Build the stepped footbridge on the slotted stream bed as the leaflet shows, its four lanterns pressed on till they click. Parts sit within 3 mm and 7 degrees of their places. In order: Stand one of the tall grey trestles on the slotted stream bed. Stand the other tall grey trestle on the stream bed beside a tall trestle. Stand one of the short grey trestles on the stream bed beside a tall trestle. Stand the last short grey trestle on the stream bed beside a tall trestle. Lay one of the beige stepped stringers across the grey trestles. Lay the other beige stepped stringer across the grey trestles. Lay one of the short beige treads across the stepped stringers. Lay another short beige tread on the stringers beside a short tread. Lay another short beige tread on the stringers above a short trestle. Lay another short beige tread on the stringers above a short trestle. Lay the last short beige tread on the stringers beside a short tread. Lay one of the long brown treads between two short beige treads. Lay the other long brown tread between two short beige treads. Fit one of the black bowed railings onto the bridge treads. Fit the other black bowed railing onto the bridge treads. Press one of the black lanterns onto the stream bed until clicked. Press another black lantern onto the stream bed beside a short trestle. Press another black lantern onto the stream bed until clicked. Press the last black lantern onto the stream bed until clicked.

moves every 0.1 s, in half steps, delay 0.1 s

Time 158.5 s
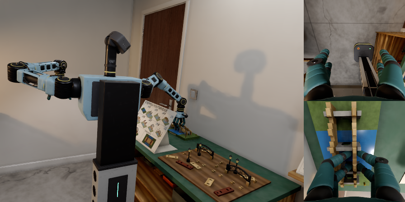C511 R573627663501600500416501445010t518487631i519513631m481513631r481487631e515531634 L354573594500600500586500551112t519566631i519434631m481434631r481566631e330530522

R498460496i500502500r500498500
R497444498
R498436496t500499500m500501500
R497446498
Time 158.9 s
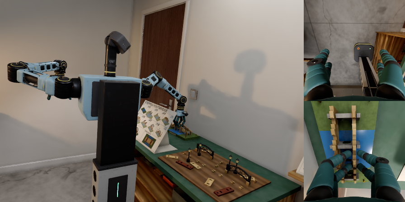C511 R573620663501600500416501445013t518486631i519515631m481514631r481485631e513527634 L354573594500600500586500551112t519566631i519434631m481434631r481566631e330530522

R500460497
R500478497
R501488498
hold
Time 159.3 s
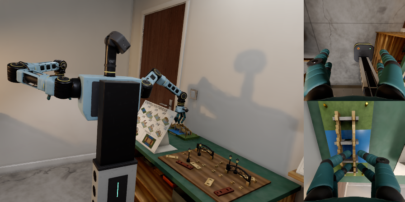C511 R573615663501600500416501445013t518485631i519515631m481515631r481485631e511524633 L354573594500600500586500551112t519566631i519434631m481434631r481566631e330530522

hold
hold
R507488480502504501500t500494500i500506500m500507500r500494500
R516480463502510501500t500482500i500518500m500518500r500482500
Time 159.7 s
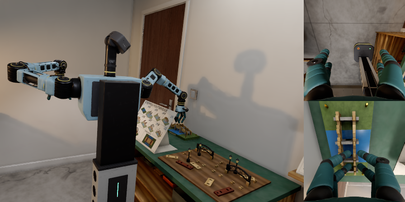C511 R573614662501600501416501446019t518482631i519518631m481518631r481483631e511524633 L354573594500600500586500551112t519566631i519434631m481434631r481566631e330530522

R531482431503520502500t500477500i500523500m500523500r500477500
R544492406505528503500
R553502386505534503500
R557506377505536503500
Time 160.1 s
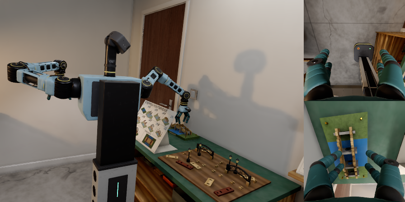C511 R579613650500600503410501457059t518462631i519537631m481537631r481463631e516520631 L354573594500600500586500551112t519566631i519434631m481434631r481566631e330530522

R560508373505538503500
R560508373506538502500
R560508373506538502500
R558508372507538500500
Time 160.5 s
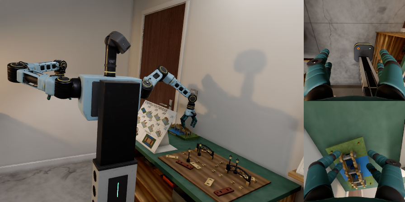C511 R590615628499600507402500480061t518461631i519538631m481538631r481462631e525519627 L354573594500600500586500551112t519566631i519434631m481434631r481566631e330530522

R558508372507538500500
R558508372507538500500
R560508373507538500500
R560508373507538500500
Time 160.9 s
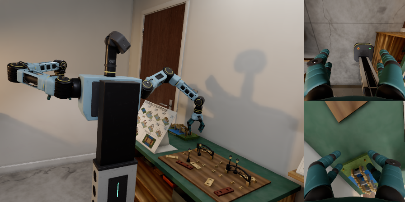C511 R599616610500599511400500499061t518461631i519538631m481538631r481462631e536521621 L354573594500600500586500551112t519566631i519434631m481434631r481566631e330530522

R560508373507540500500
R557508374507538500500
R555514380507536497500
R549524392505532496500
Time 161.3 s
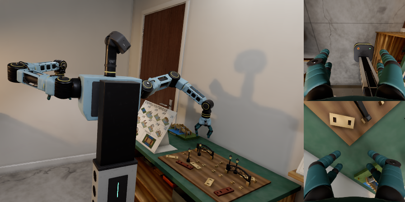C511 R609618590502599515402499520061t518461631i519538631m481538631r481462631e547528614 L354573594500600500586500551112t519566631i519434631m481434631r481566631e330530522

R536538418504524498500
R524546446504516498500
R512544472
R505532486501504498500
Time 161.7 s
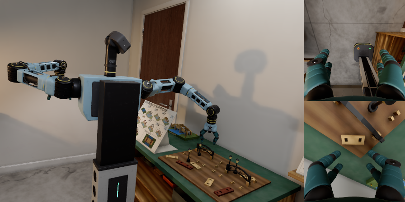C511 R614624580505598517405499531061t518461631i519538631m481538631r481462631e554536607 L354573594500600500586500551112t519566631i519434631m481434631r481566631e330530522

R499518494
R500508497
hold
hold
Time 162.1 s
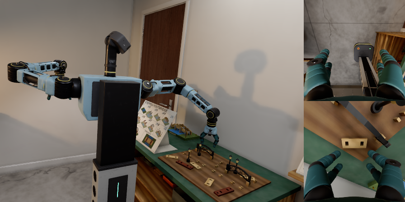C511 R614627579505598517405500531061t518461631i519538631m481538631r481462631e554537606 L354573594500600500586500551112t519566631i519434631m481434631r481566631e330530522

hold
R498514496
R497528498500502500500
R497538498
R500538497
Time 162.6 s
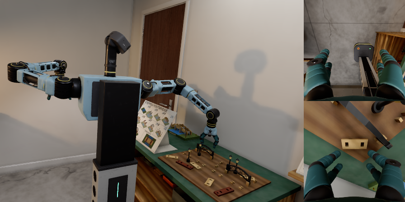C511 R614630579505598517405499532061t518461631i519538631m481538631r481462631e555538606 L354573594500600500586500551112t519566631i519434631m481434631r481566631e330530522

R500530497
R500520497
R500510497
hold
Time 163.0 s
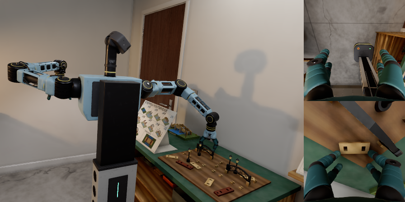C511 R614635579505598517405499532061t518461631i519538631m481538631r481462631e556540604 L354573594500600500586500551112t519566631i519434631m481434631r481566631e330530522

hold
hold
Rt500506500i500494500m500494500r500506500
Rt500512500i500488500m500488500r500512500
Rt500512500i500488500m500488500r500512500
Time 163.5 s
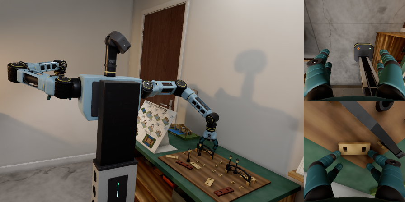C511 R614635579505598517405500532056t518464631i519536631m481536631r481464631e556540604 L354573594500600500586500551112t519566631i519434631m481434631r481566631e330530522

Rt500502500i500496500m500496500r500504500
Rt500506498i500489498m500494498r500506498
Rt500510498i500483496m500489497r500511497
R498496499t500511498i500481496m500488497r500512497
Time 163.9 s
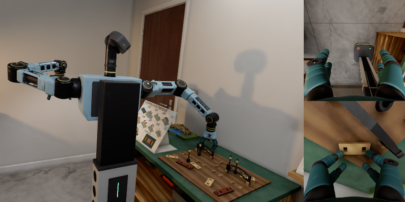C511 R614635579505598517405500532050t518467631i519534631m481527630r481473630e556540604 L354573594500600500586500551112t519566631i519434631m481434631r481566631e330530522

R498480499
R495458504500498500500
R485434528500492500500
R473422556500484500500
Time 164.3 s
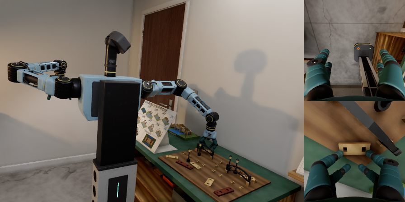C511 R613631580505598517405500532050t518467631i519534631m481517628r481483628e555537606 L354573594500600500586500551112t519566631i519434631m481434631r481566631e330530522

R458428591500476500500
R448444612500470500500
R443460626500466500500
R441470632500464500500
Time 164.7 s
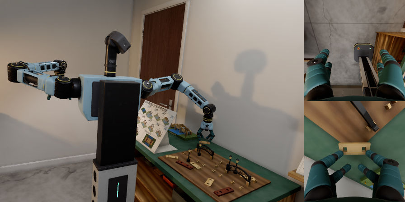C511 R607621594504598517402500520050t518467631i519534631m481516628r481484628e545526615 L354573594500600500586500551112t519566631i519434631m481434631r481566631e330530522

R441474632502462501500
R440476634500462503500
R438476633500462503500
R438476633502464501500
